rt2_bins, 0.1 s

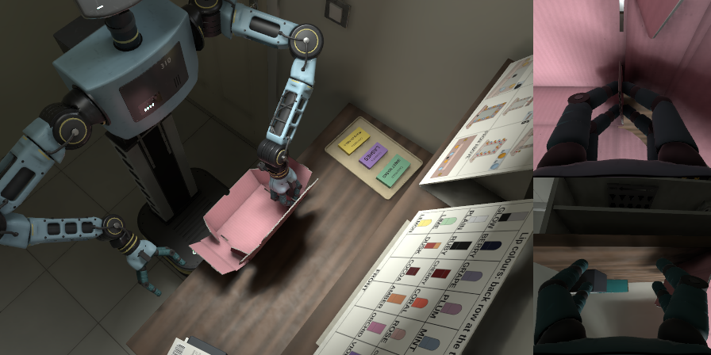R 356 -306 903, 72 9 -69, -9 100 3, 89, tips 18 -53 131, 19 53 131, -19 53 131, -19 -53 131. L 467 113 897, 29 0 -96, -1 100 0, 0, tips 19 5 130, 19 -8 131, -19 -6 131, -19 6 129. Base. Camera 804 -364 2151, -31 35 -89, 76 65 -1

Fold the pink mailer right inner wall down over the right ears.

0 131 133 127 128 128 128 50 128 128 128 128 128 128 128 128 128 128 128 128 128 128 128 128 128 128 255 128 128 128 128 128 128 128 128 128 128 128 128 128 128 128
